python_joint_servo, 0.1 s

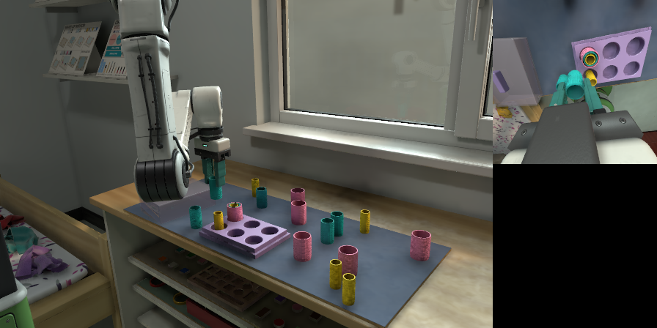R joints -50 -20 10 133 4 -113 41, 558 84 150, 0 0 -100, 0 -100 0, 34. Torso joints 599. Base. Camera -179 -735 549, 69 65 -31, 67 -74 -5
arm.servo_j([-0.870, -0.352, 0.183, 2.320, 0.065, -1.971, 0.722])
arm.gripper.move(0.034)
torso.move(0.599)
base.move(0.000, 0.000, 0.000)

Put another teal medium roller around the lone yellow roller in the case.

arm.servo_j([-0.850, -0.484, 0.179, 2.392, 0.087, -1.915, 0.718])
arm.gripper.move(0.030)
